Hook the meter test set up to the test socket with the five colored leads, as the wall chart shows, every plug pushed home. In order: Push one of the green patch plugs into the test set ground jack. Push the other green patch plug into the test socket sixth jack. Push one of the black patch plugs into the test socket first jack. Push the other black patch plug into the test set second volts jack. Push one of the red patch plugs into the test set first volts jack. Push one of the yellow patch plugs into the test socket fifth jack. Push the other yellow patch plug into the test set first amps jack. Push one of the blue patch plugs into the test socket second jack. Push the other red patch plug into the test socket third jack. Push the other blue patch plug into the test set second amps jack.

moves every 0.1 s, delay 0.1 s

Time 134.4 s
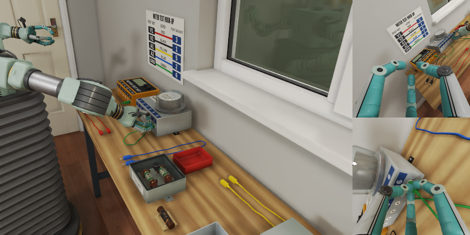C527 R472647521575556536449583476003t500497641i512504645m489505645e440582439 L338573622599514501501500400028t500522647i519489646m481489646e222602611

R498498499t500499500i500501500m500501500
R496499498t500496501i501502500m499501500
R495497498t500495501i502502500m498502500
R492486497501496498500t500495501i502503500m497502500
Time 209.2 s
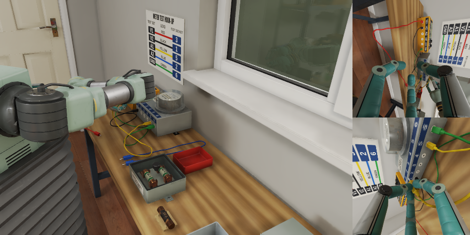C527 R443625534557550565436577498003t500495642i513504645m490504645e472582466 L353630554578542547509418557028t500522646i519489646m481489647e269622469

R501498498
R501498497
Rt500503499i474493483
hold
R501499498
hold
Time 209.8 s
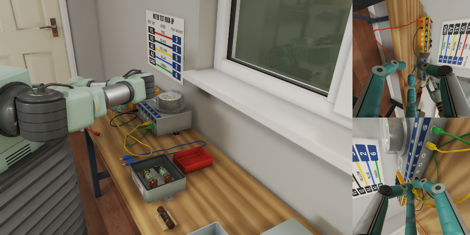C527 R443625534557550565436577498003t500495643i513504645m490504645e472582466 L353630554578542547509418557028t500522646i519489646m481489647e269622469

Rt501502499
hold
B502502500
B507508498
B516518495
Rt501502499 B525528493
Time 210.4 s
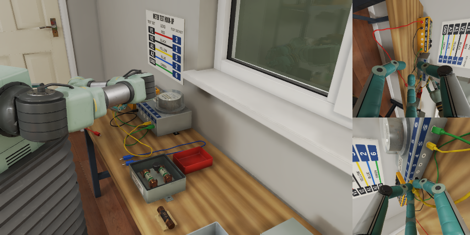C527 R443625535557550565436576498003t500495643i513504645m490504645e470582469 L352629555578542547509418557028t500522646i519489646m481489647e267622473

Rt501502499m522497487 B533537491
Rt501502499 B539543489
B543548488
Rt501501499 B546551487
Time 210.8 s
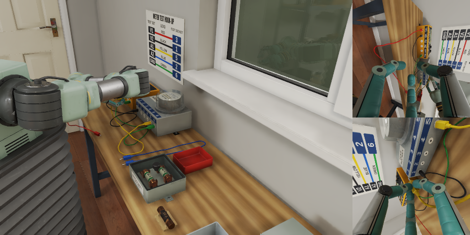C527 R438625549559550564436576499003t500495643i513504645m490504645e465582480 L348630572579542545510418557028t500522646i519489646m481489647e262622489

Rt501501499 B547553487
Rt501501499i473493482 B547552486
B544549487
Rt501501500i474494483 B540544489
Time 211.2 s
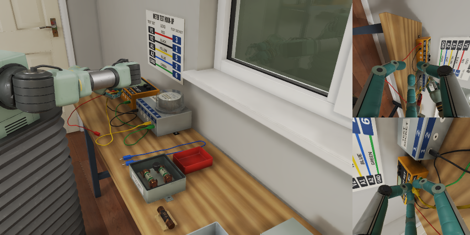C527 R430625571561550561436577502004t500494642i513504645m490504644e455582501 L341630597580542542512418557028t500522646i519489646m481489647e252622517

Rt501501500m522497488 B534538491
Rt501501500 B527530493
Rt501501500 B519521494
Rt501501500i473494483m522497487 B510511497
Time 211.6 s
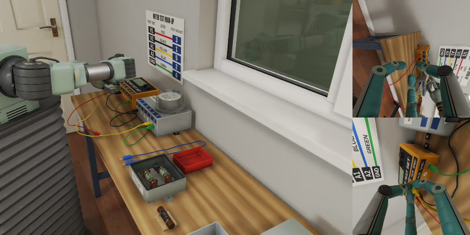C527 R425625588563550559436577503004t500494643i513504645m490504645e449582517 L337630617582542540514419556028t500522646i519489646m481489647e246622539

hold
hold
hold
Ri473494482
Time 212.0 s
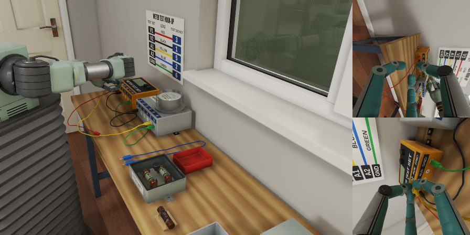C527 R425625591563550559436576504004t500494643i513504645m490504645e448582520 L337629619582542540514418556028t500522646i519489646m481489647e245622543

hold
Rt501501500
Rt501501500
Rt501501500
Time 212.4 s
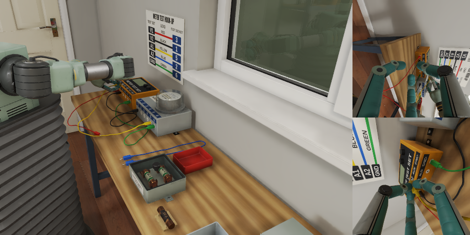C527 R425625591563550559436577504004t500494643i513504645m490504645e447582521 L336630620582542540514419556028t500522646i519489646m481489647e245622543

Rt501500500m522498488
Rt501500500
Rt501500500
Rt501501500
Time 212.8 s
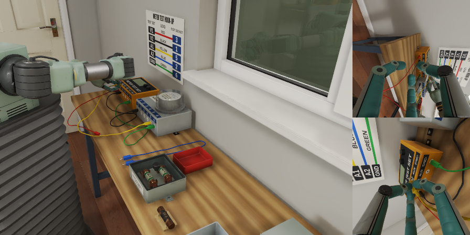C527 R425625591563550559436577504004t500494643i513504645m490504645e447582520 L337630620582542540514418556028t500522646i519489646m481489647e245622543

Rt501501500
Rt501501500
R492502502t501500500
R481508508499500501500t501500500
R471519516498500502500t501500500
R467531523498500503500t501500500
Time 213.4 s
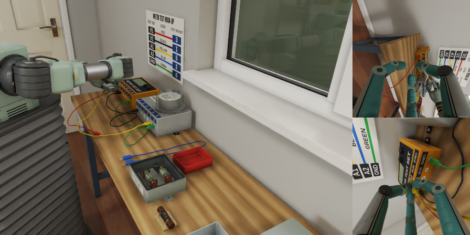C527 R421627593563551559435576503004t500494643i513504645m490504645e443584523 L337630620582542540514418556028t500522646i519489646m481489647e245622543

R471542529499500502500t501500500i473493482
R478549534501500500500t501500500
R491546534502499499500t501501500
R502539530502499498500t501501500
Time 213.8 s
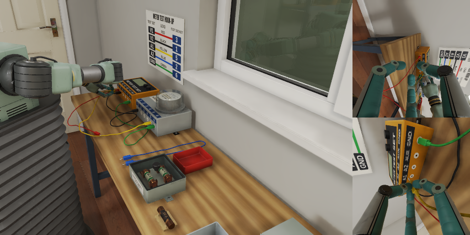C527 R413640603563552558435576503004t500494643i513504645m490504645e431592527 L336630620582542540514418556028t500522646i519489646m481489647e245622543

R508526521t501500500
R508514512t501500500
R505505505501499500500t501500500
Rt501500500
